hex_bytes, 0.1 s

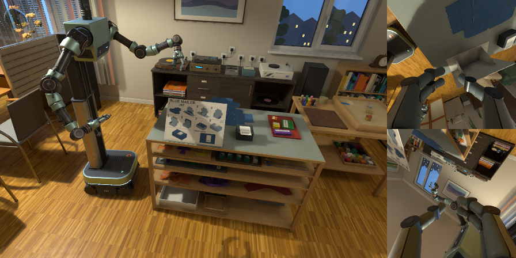R -558 776 1334, 53 -7 85, -72 50 49, 20, tips 0 -19 146, 12 18 147, -12 18 147. L -100 581 1778, 7 86 -50, 84 -32 -44, 24, tips 0 21 145, 12 -20 146, -12 -20 146. Base. Camera 1754, 2 54 84, 100 -3 0

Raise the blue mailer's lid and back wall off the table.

7FB804802800800800D688008008008008008008008008008027FB7FC800800800CEB80080080080080080080080080080E9A57A3
